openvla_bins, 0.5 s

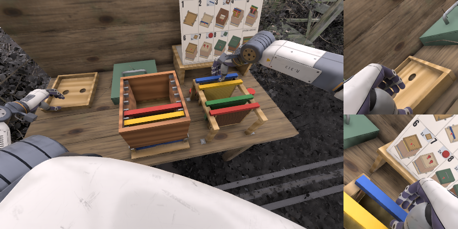R 218 -180 616, 0 55 84, -32 -79 52, 30, tips 15 24 125, 21 69 126, 4 69 126, -13 69 122, -28 72 109. L -560 -61 642, 7 14 99, -15 98 -13, 37, tips 15 -21 125, 21 -72 125, 4 -73 125, -12 -73 122, -28 -75 110. Base. Head 19 57. Camera 572, 0 -55 -84

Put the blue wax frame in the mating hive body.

128 128 128 128 128 128 8 128 136 128 128 120 128 128 121 128 128 121 128 128 122 128 128 128 128 128 128 128 98 128 128 128 128 128 128 128 128 128 128 128 128 128 128 128 128 128 128 128 128
